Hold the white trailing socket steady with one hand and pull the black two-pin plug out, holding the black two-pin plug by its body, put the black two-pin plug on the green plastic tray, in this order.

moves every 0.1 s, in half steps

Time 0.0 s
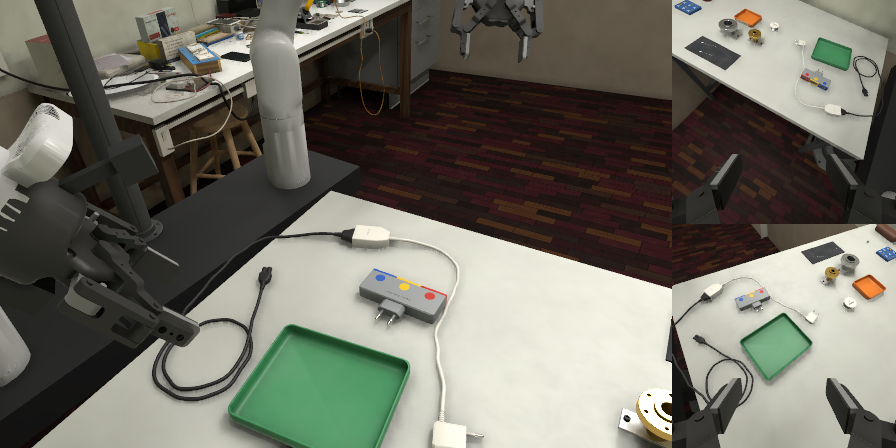C535 R462573328555581521543493410086e369468359 L562567457487580441401489507085e500474510

hold
R502504508502502501500 L495504497502498501500
R504508518505502503500 L489510491505492503500
R511516538513506505500 L476518482510484506500
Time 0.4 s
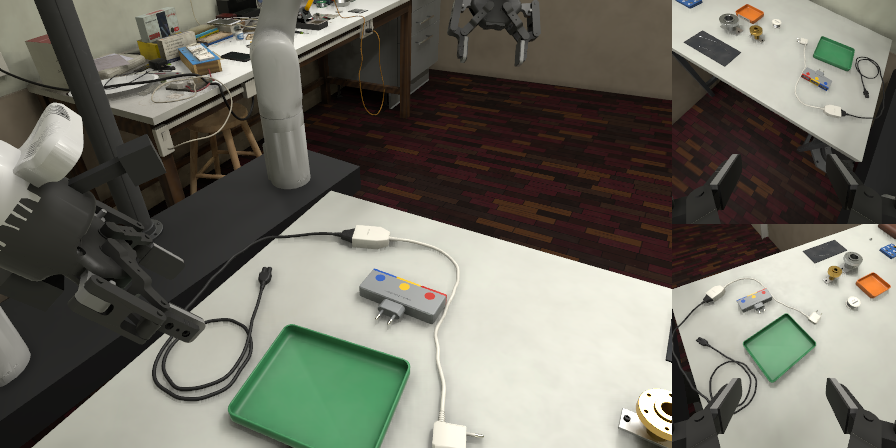C535 R463574331554581522542497409085e370468359 L560569456488581443401487502085e499473509

R517524555519510506500 L462528470516476509500
R520528566523510508500 L454534463517472510500
R518528567523512508500 L455534466518470508500e448484462
R518528567523512508460 L456532468518470508477e450488458
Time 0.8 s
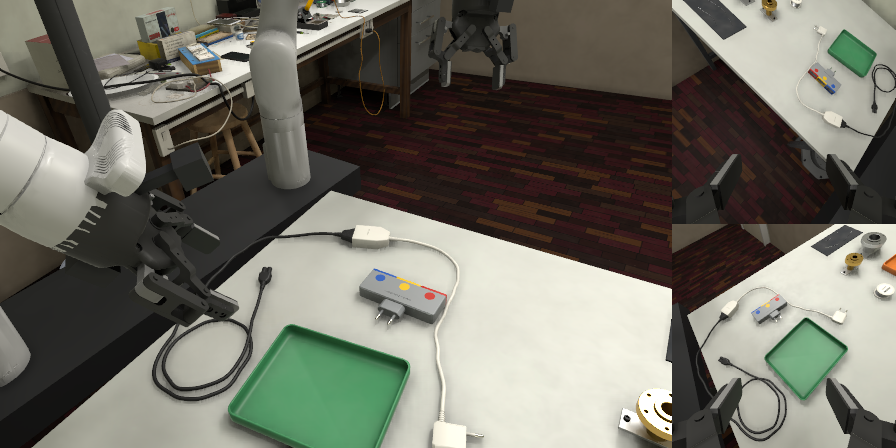C535 R467580345552580532533516407083e374469356 L551576448493587452404480479085e490470502

R518526563521510507460 L456530468518474508500e459490466
R516526557518508508460 L461528471518476508500e469494474
R515522554517510507466 L463526472517476507500e473496478
R515522554518510505500 L463526472515476506500e479496479
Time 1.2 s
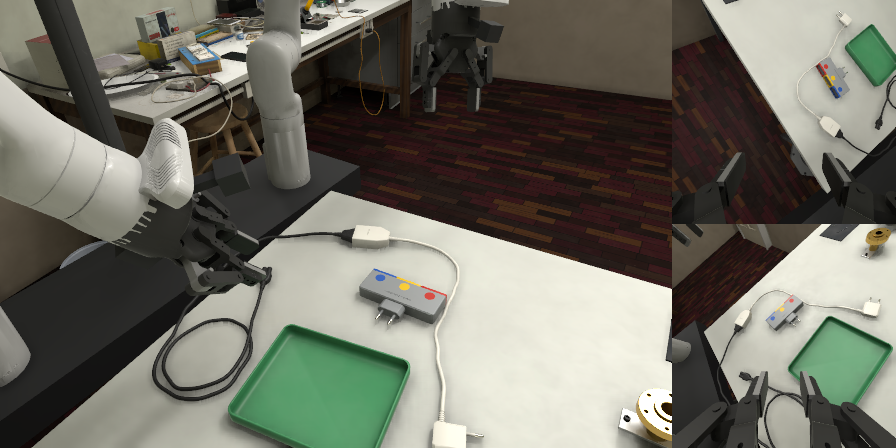C535 R471586358549577540525531408031e379470353 L542583442495592462412478459073e483469496

R514522553518508505500 L463528472514478508500e484498480
R515522552519508506500 L463526472514478508500e489500478
R515522554519508506500 L464526473517478507500e491500475
R515522552518510505500 L463528472517476507500e493502471
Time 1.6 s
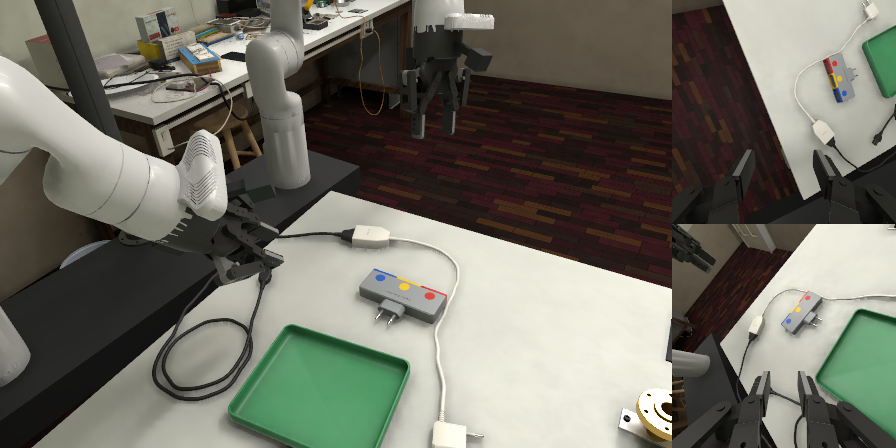C535 R475591370548573547517545412031e386473349 L534589435495596472422479442062e480469491

R515522552517510507500 L463528472516476509500e495502468
R515522554518510508500 L463528472514478508500e497504464
R517522555519510506500 L463528472514476508500e496506459
R516524557519510506500 L459530470517474510500e494508449
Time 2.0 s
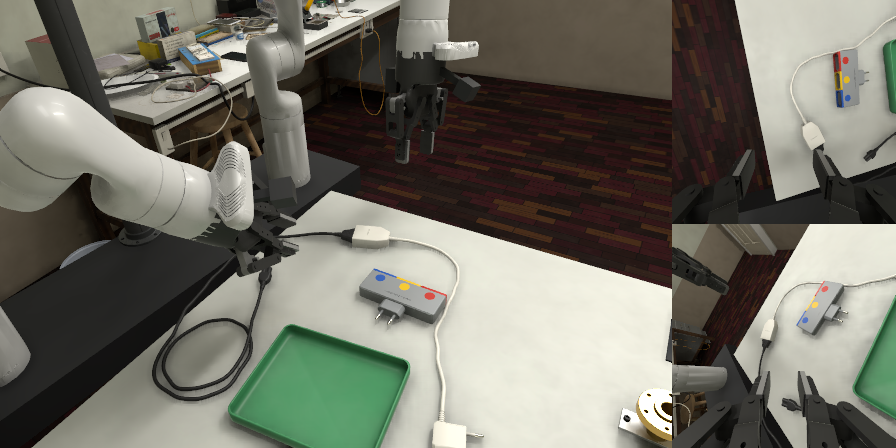C535 R478596382548569554508558419031e394476345 L525595429493598482436481426062e480470483

R516526562521510507500e544526467 L456532468517474510500e493512439
R518526563521510507500 L456532468517474510500e490516432
R521528562521512507500 L457534467518472508500e485520425
R521528565523512508500 L456538468520472509500e480526416
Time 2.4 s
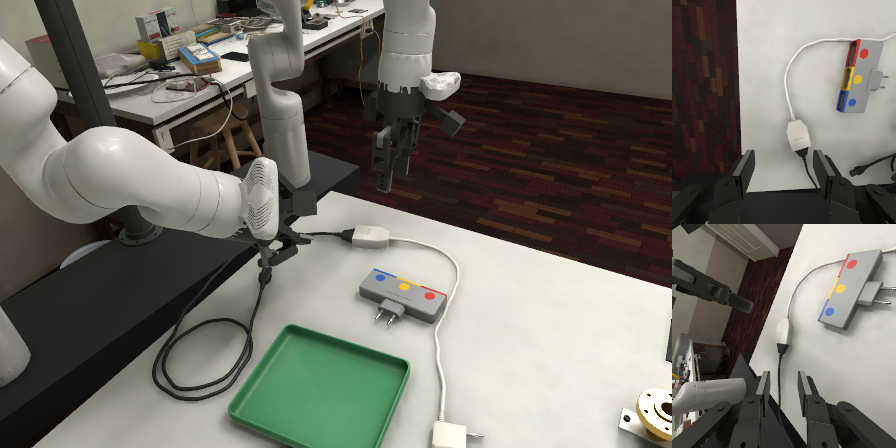C535 R483602397548563561497571429031e405482339 L515602422488599494455489412062e477473468

R520528564524512506500 L457540471519472511500e486530419
R524528559522512505500 L464542475517472510500
R522528551519510506500 L469542482515474511500
R518520533513508505500 L480532491511482509500
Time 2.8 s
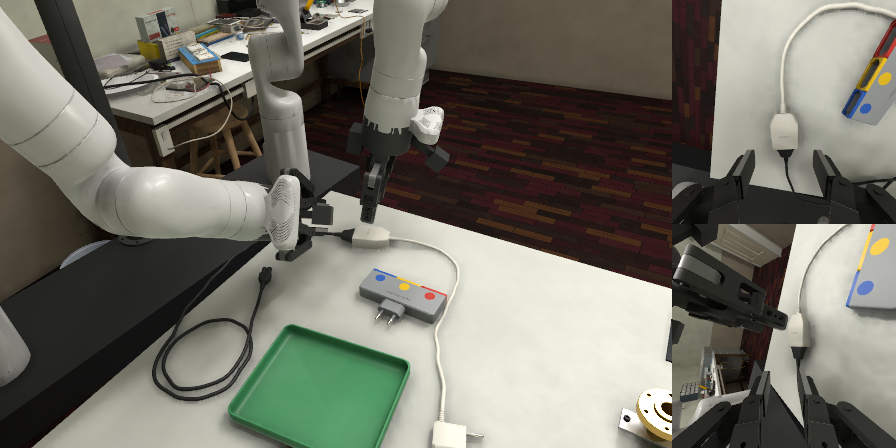C535 R487609409550555567488581442031e419492336 L508611418481598504474499403062e476480451

R513510518508506502500 L492520498507490504500
hold
hold
hold
R501500498
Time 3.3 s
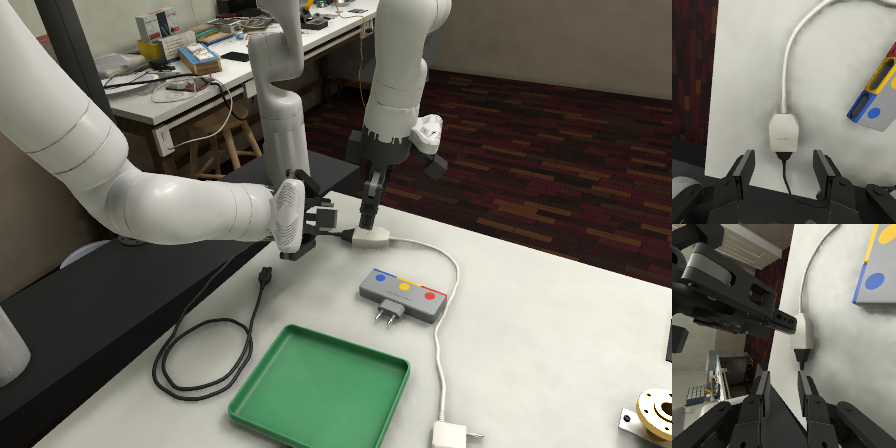C535 R488609410551554567487582444031e422494336 L507613417480598505477500403062e476482448

hold
L500502500
L500506500
L497514501
L495526502
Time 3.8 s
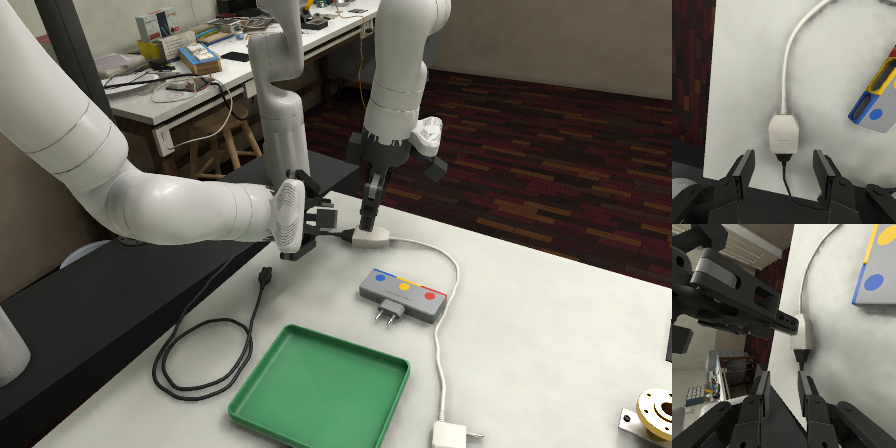C535 R489609410551554567487582444031e422494336 L507615417480598505477500403062e477482447

L492538502
L492538502
L493532501
L495522502
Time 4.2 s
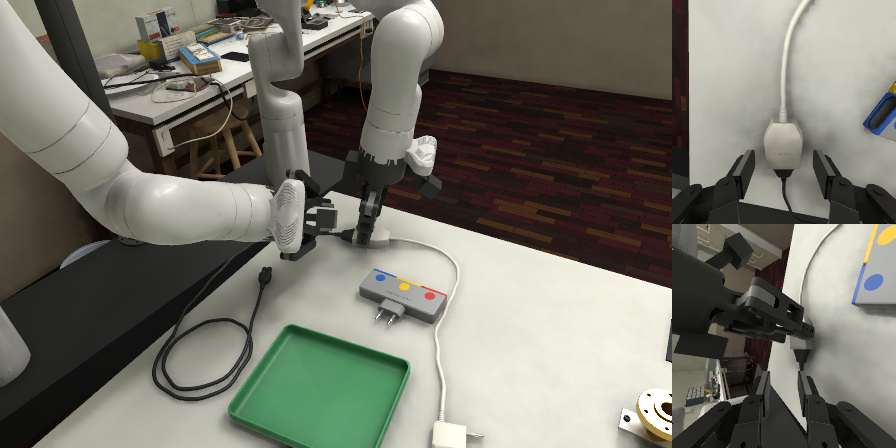C535 R489609410551554567487582444031e422494336 L505622418480598505477500403062e478485443

L496512503
L500504500
hold
hold
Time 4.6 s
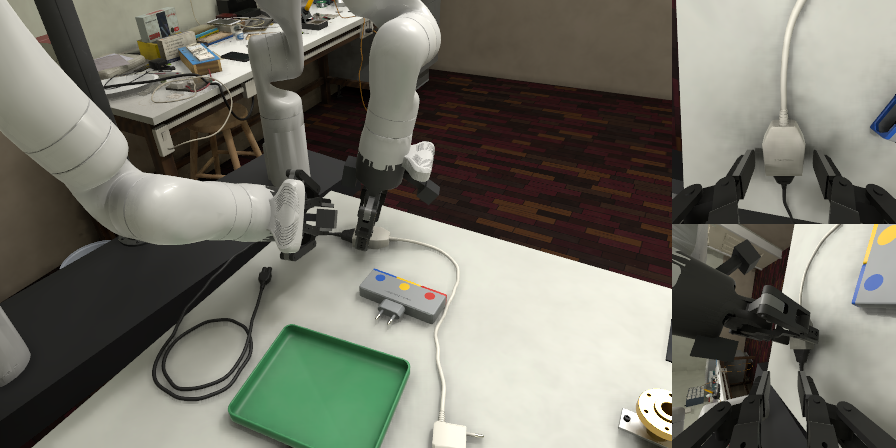C535 R489609410551554567487582444031e422494336 L505624418480598505477500403062e479486442

L500500500500500500460
L500500500500500500460
L500500500500500500460
hold
L500500500500500500460
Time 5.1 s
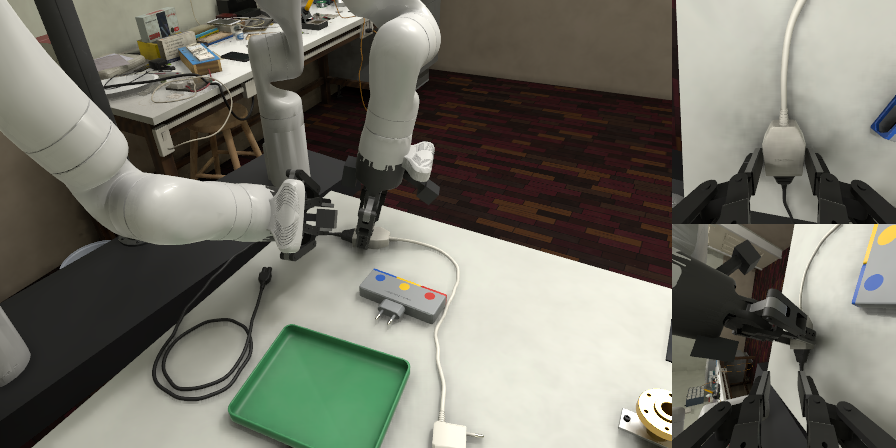C535 R489609410551554567487582444031e422494336 L505624418480598505477500403040e479486442

L500500500500500500460
L500500500500500500490
L500500500500500500490
L500500500500500500490
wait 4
L500494500495500502500
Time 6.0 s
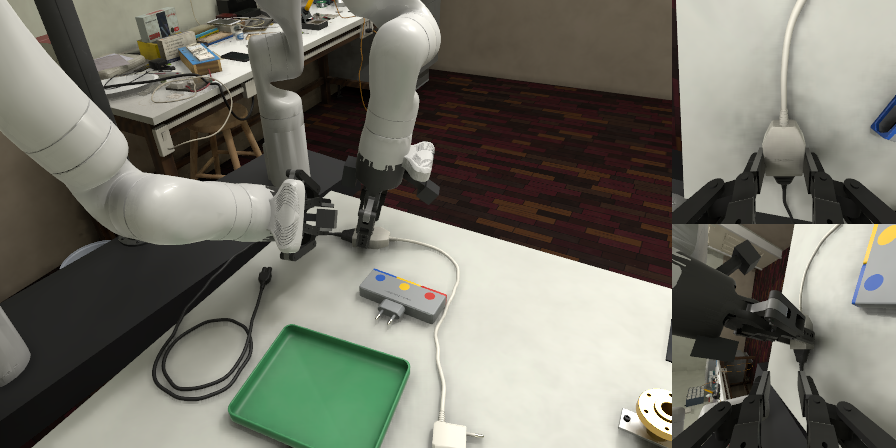C535 R489609410551554567487582444031e422494336 L505624418480598505477500403039e479486442

L500488500489500503500
L502480501482498504500
L502478501474500506500
L501480503468500508500
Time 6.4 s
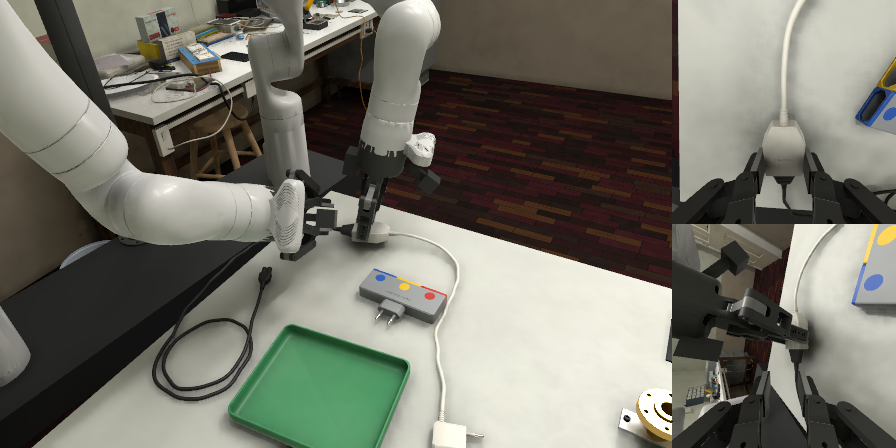C535 R489609410551554567487582444031e422494336 L505621418477597492477487404039e482481451

L501486503467500509500e552478570
L501486503468500508500e560484573
L501488503468498508500e560490570
L501488503468498508500e559496563
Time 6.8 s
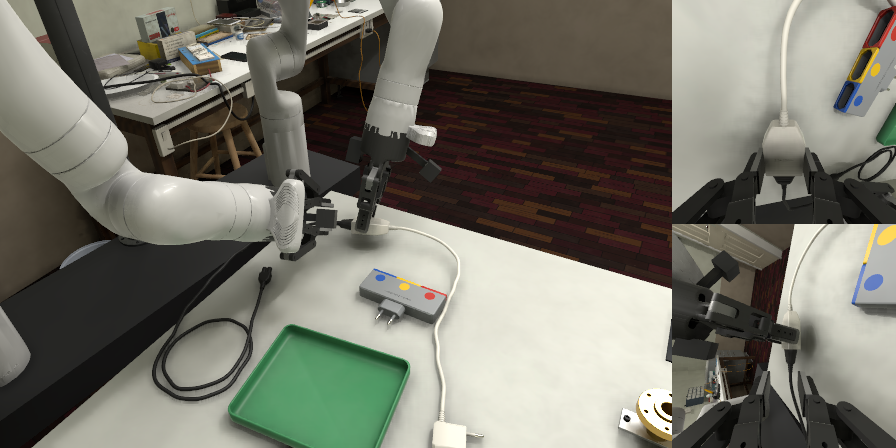C535 R489609410551554567487582444031e422494336 L505618419472591470478464409039e494478465

L501488503470500509500e558502555
L502488501473500508500e555506549
L499492502478500506500
L502494501485500503500
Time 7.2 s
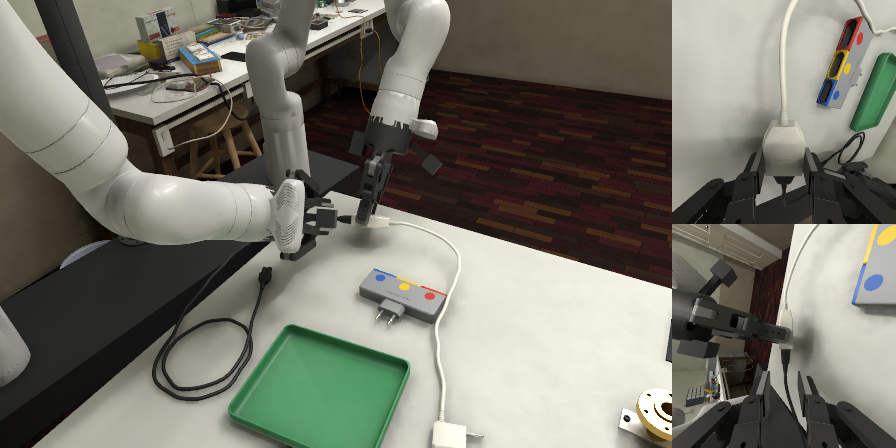C535 R489609410551554567487582444031e422494336 L505616419468582453481446418039e504478475

L500498500492500502500
hold
hold
R500502500
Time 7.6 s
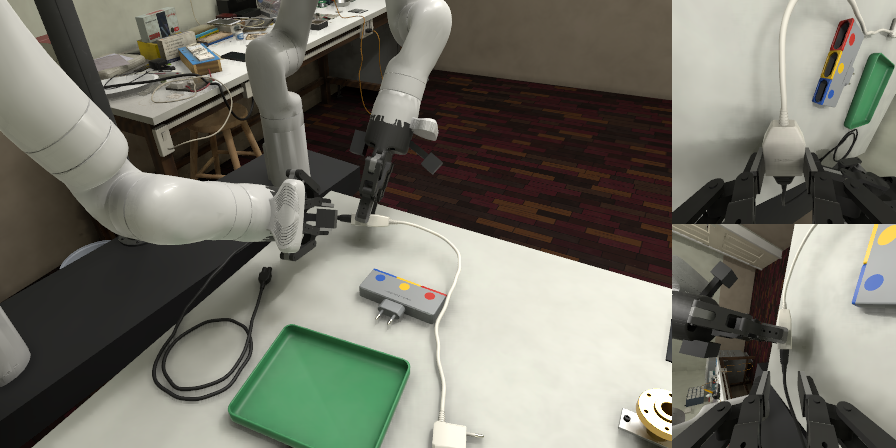C535 R489609410551554567487582444031e422494336 L505616419467580450481443420039e507479476

R503506506
R510510515 L500500500
R517516523
R520522525
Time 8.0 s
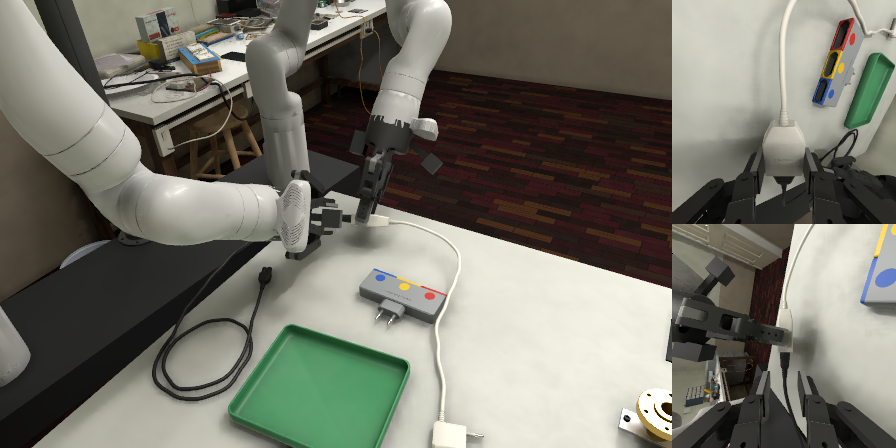C535 R491611413551554567487582444031e426496338 L505616419467580450481443420039e506479476

R519522527
R517518523
R515512515
R509508509
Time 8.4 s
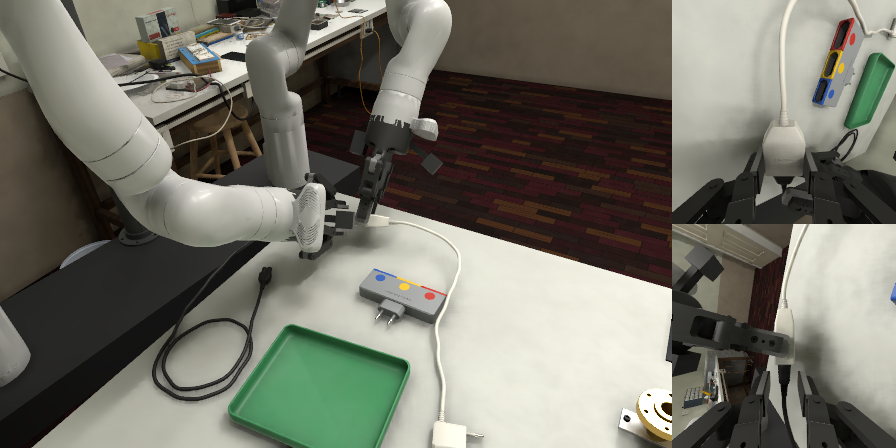C535 R495616418551554567487582444031e432500341 L505616419467580450481443420039e507479476

hold
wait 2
R500500500500500500470
hold
hold
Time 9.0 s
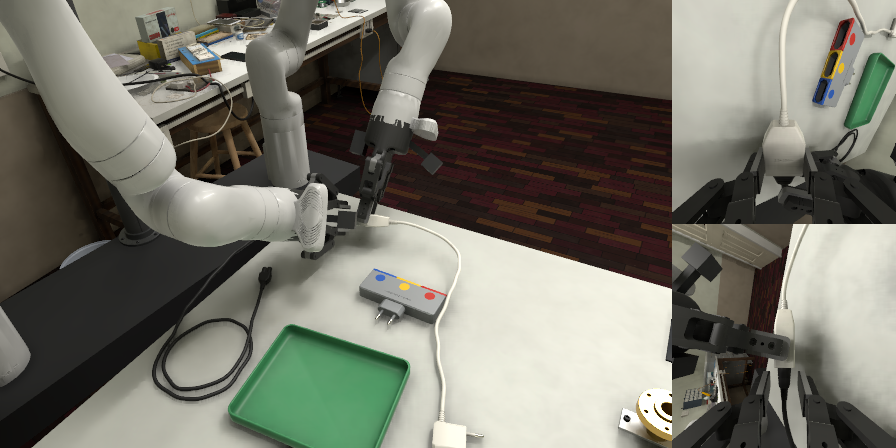C535 R495616419551554567487582444031e432501342 L505616419467580450481443420039e507479476

hold
hold
hold
hold
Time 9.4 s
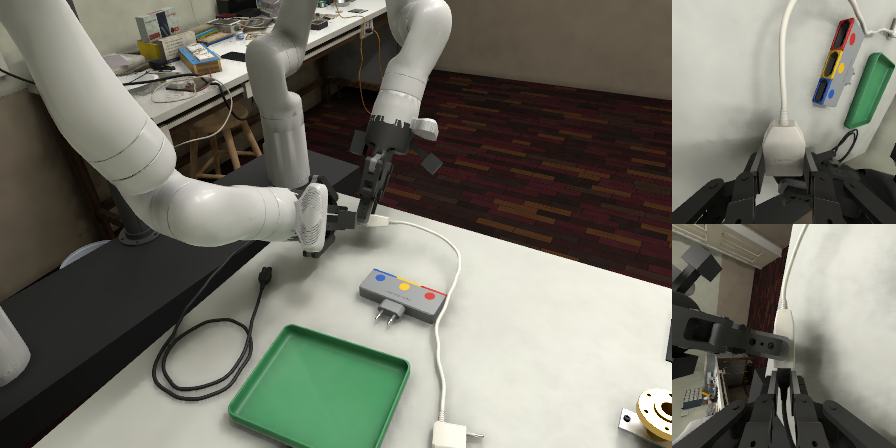C535 R495616419551554567487582444012e432501342 L505616419467580450481443420039e507479476

hold
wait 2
R495500502
R488502505502500501500
R481504510501500503500e500502496
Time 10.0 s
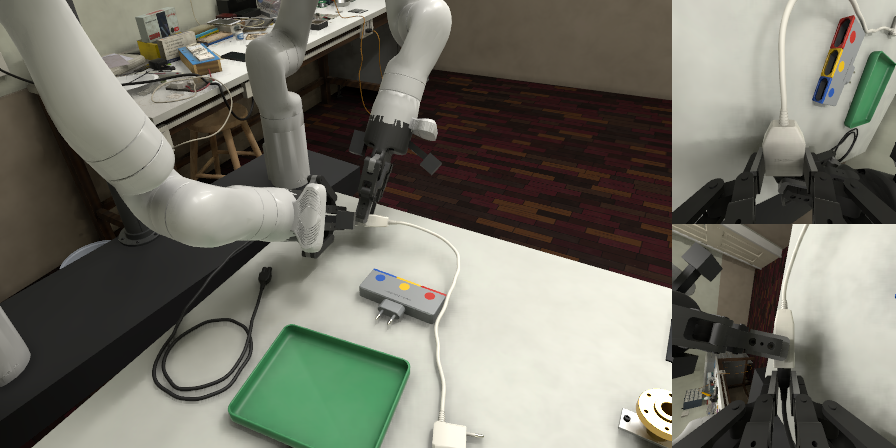C535 R494616419551554567487582444012e432501342 L504616419466580451481443420039e506479476

R474506513502498505500e499500497
R469506515e500498504
R463506516502496505500e499498506
R457506520e500496509
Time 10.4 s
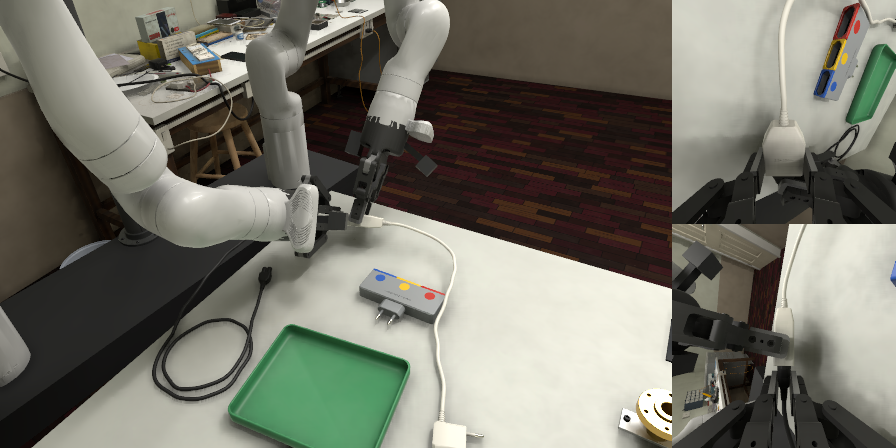C535 R491616419551554566485582445012e432500343 L502616419464580452481443420039e507479476

R453506519e499494511
R460504514e499494511
R480498503e496494507
R486500504500500500500e498498503
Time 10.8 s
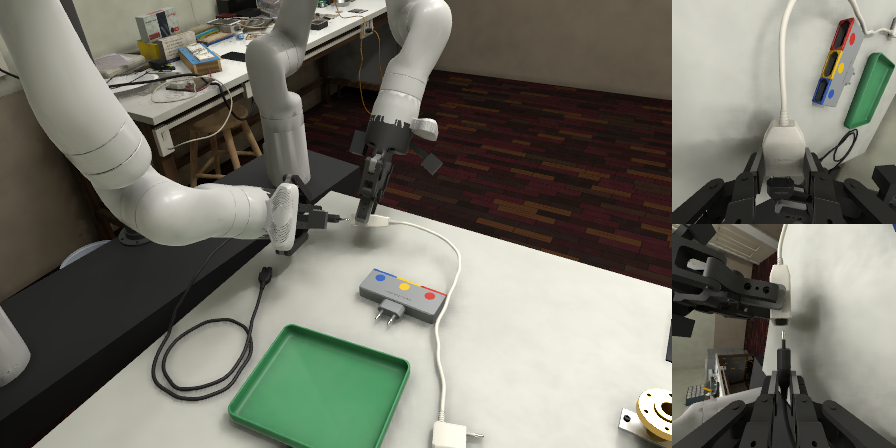C535 R483617422549555568484582445012e432499345 L505616419467580450481443420039e507479476

R495500502
hold
hold
R501494487499504502500 L500500500503500499500
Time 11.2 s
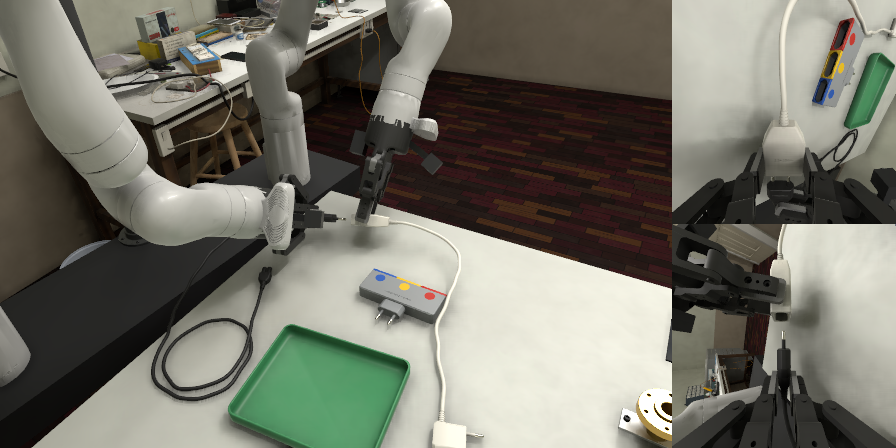C535 R483617422549555567484582445012e432499345 L505616419467580450481443420039e507479476

R504486468496508503500 L500502500508500498500
R507476442494514503500 L498506499514500496500
R507470422493520505500 L501508498519500495500
R509468406490524506500 L501508498524500495500
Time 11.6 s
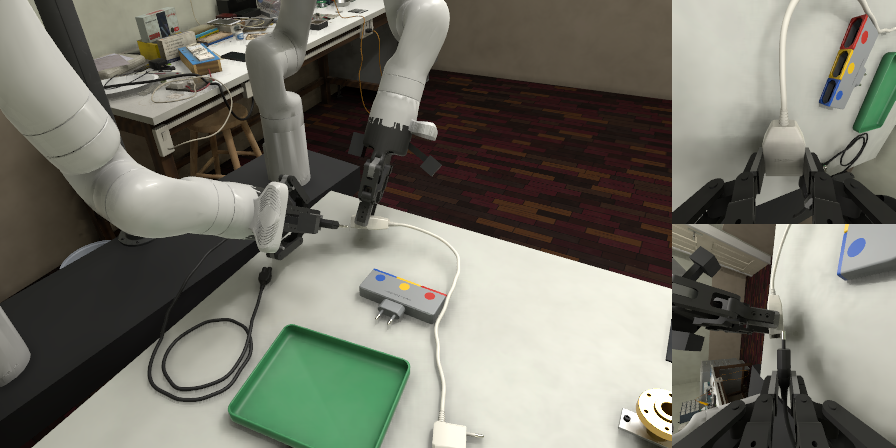C535 R484612411555559560476579444012e422491344 L505617419468585458480451415039e502478473

R510472400489526508500e427454491 L501508498524500493500
R509482397489526508500e438464493 L498508499524500493500
R509494397487528507500e453474499 L499506497524500493500
R512500397487528507500e464480503 L499508497524500493500
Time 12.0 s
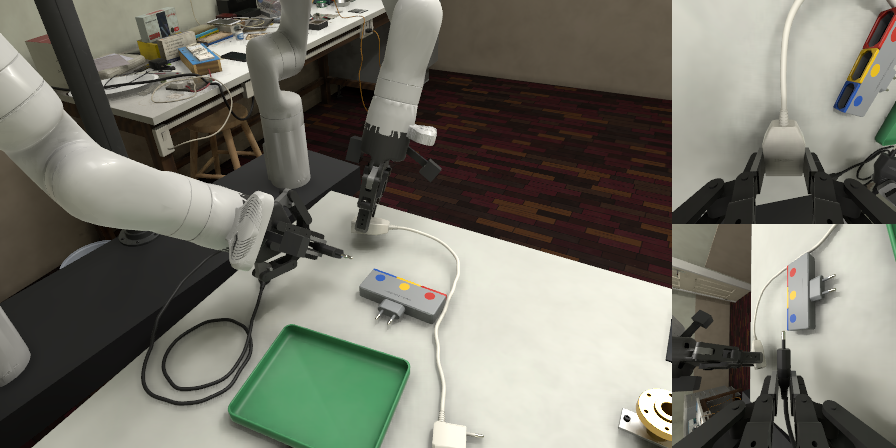C535 R486608388562566542461573444012e408483342 L505618419473593474479468408039e495478466

R511502394487528507500e471484507 L498508499526502494500
R511504394489528508500 L500508500526502494500
R508506395490528506500 L501510498524500493500
R508510399488528505500 L499514497521500496500
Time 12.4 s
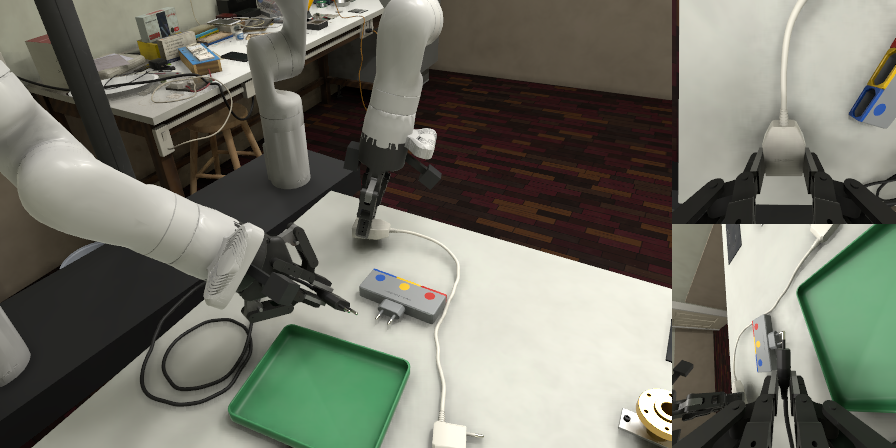C535 R488609365565572523446566448012e403480343 L505620418477597492478486404039e489480457

R508516404487528507500 L498514499518500496500
R510526421487526507500 L499516502514500496500
R507540435490522506500 L500514500511500497500
R503544458491518504500 L501512498508500498500
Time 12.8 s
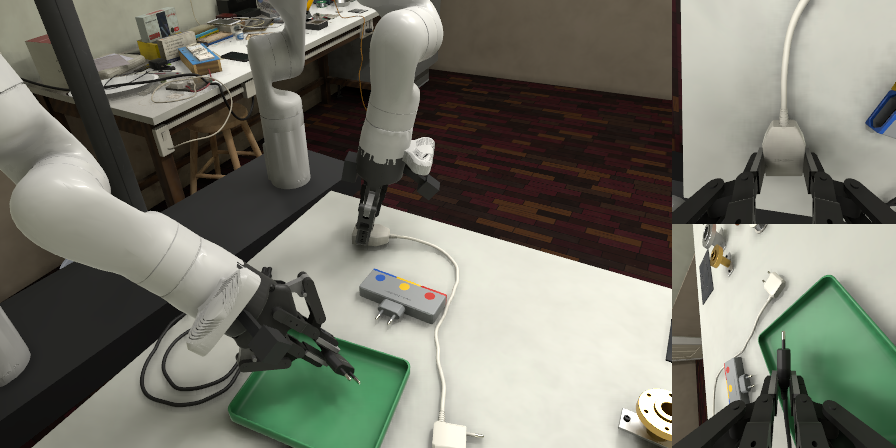C535 R489615346565576505434559455012e409482348 L505623418479598502478498403039e487483450

R501538473494512503500 L498506499505502498500
R500526491 L499504502
R501516498
Re507504499
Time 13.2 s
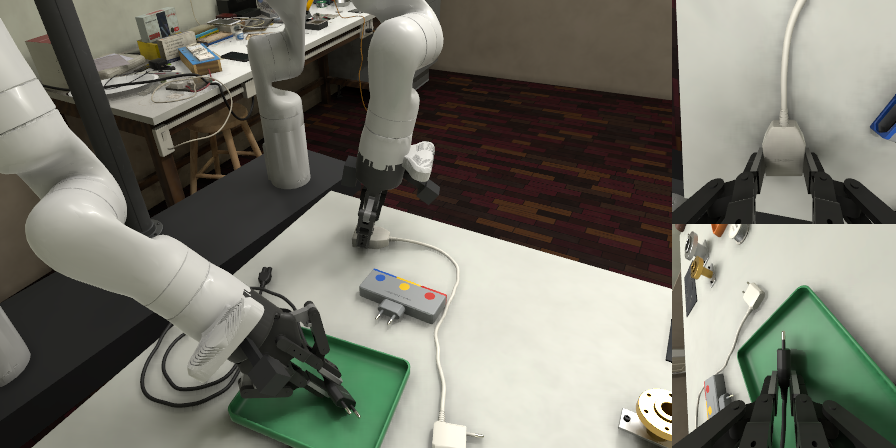C535 R490621343564577500430557457012e416485351 L505624418480598505477500403039e486484448

hold
L500500500
hold
R500500500500500500510 L500500500500500500515
R500500500500500500509
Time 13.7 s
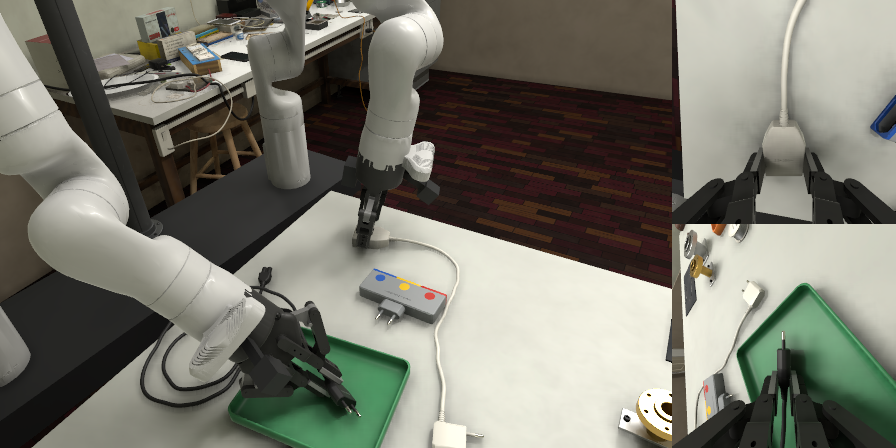C535 R490622343564577499430557457012e416485351 L505624418480598505477500403039e486484448

hold
hold
hold
hold
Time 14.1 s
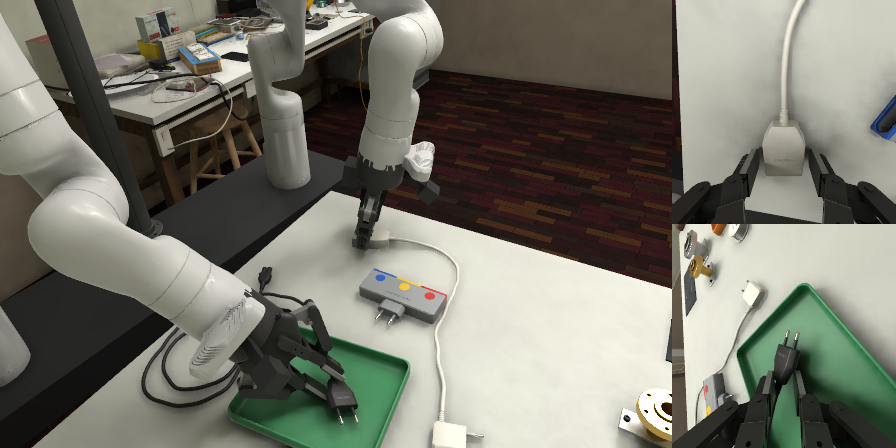C535 R490622343564577499430557457021e416485351 L505624418480598505477500403054e486484448

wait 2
L500498500
R497498498 L503490499
R493496496500500500509 L505478498
R488488493 L508460498
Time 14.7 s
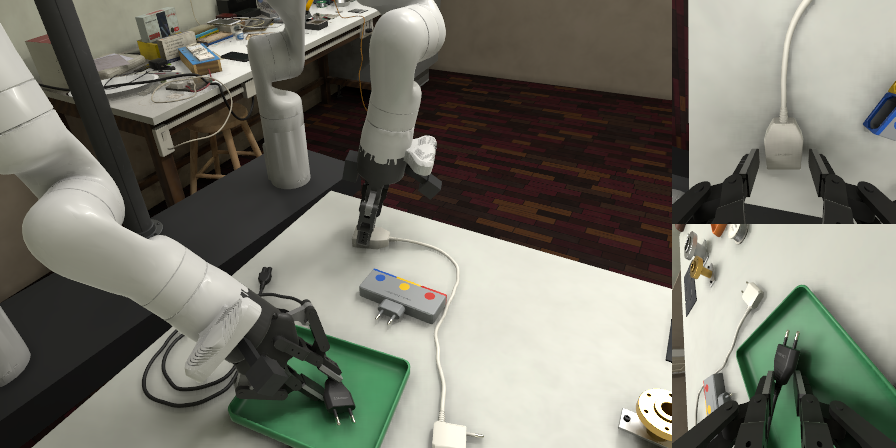C535 R489621342564577500430557457021e415484351 L506621418480598505477500403054e486483449

R484482491 L511442497
R484468489 L514428496
R485454489 L515428497
R486442492e422468484 L513444498
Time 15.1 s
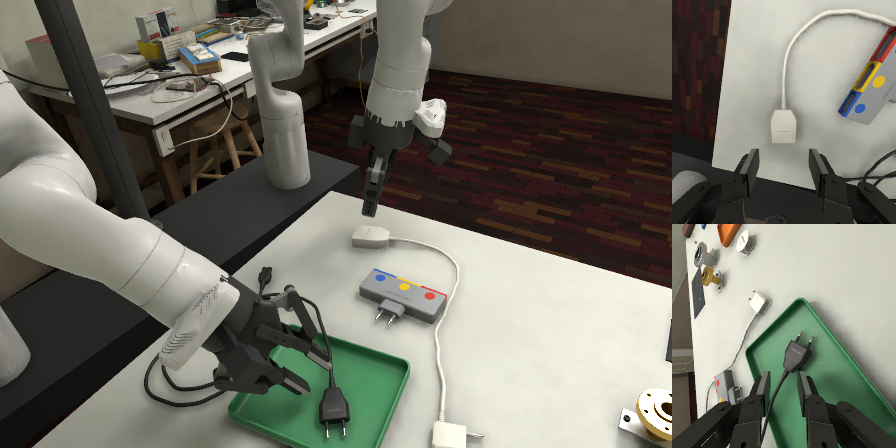C535 R485612340564577499430557457030e406480349 L509605417480598504477500403054e482478457

R486440492e416470478 L508464498
R492450493e431480480 L503484499
R496466495500500500500e454490484
R499486497
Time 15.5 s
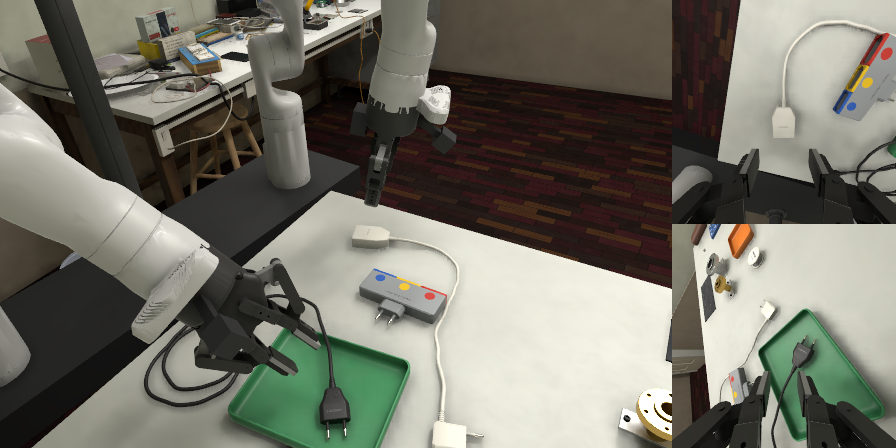C535 R483603339564577499430557457030e391475346 L509602417480598505477500403054e482477459

R500496500 L500500500
hold
hold
hold
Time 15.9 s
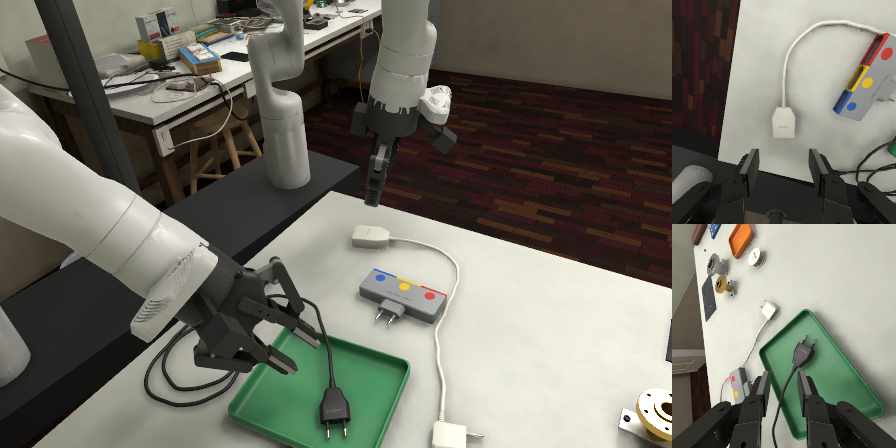C535 R483603339564577499430557457030e390475345 L509602417480598505477500403054e482477459

hold
hold
hold
hold
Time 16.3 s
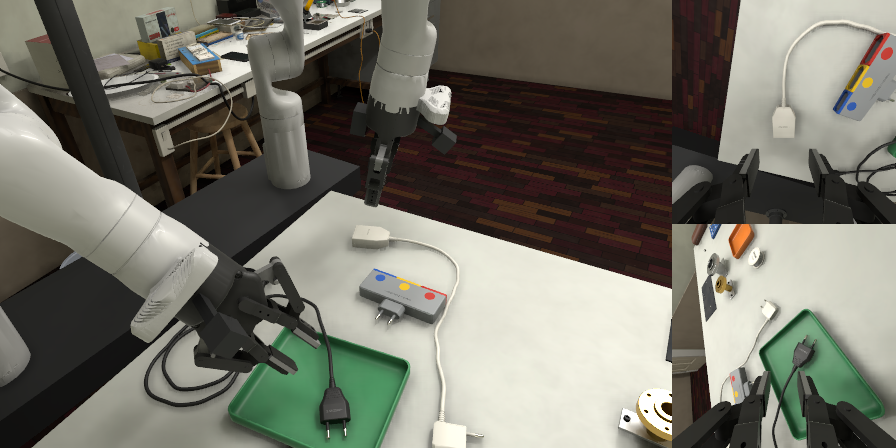C535 R483603339564577499430557457030e390475345 L509602417480598505477500403054e482477459

hold
hold
hold
hold
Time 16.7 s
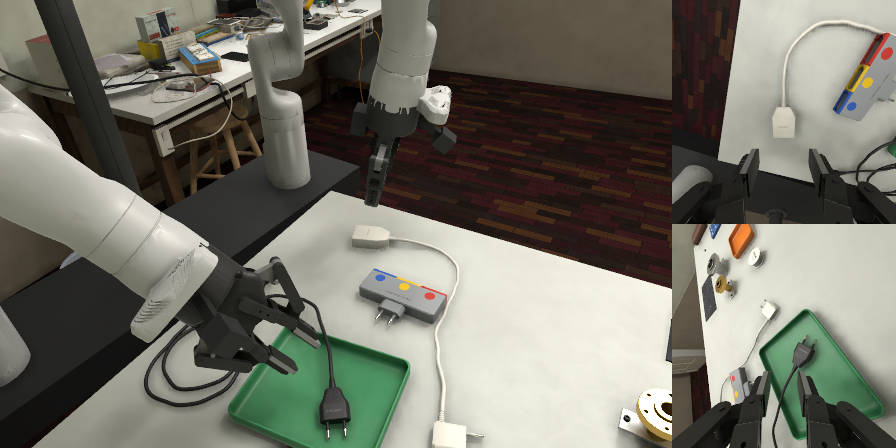C535 R483603339564577499430557457030e390475345 L509602417480598505477500403054e482477459

done
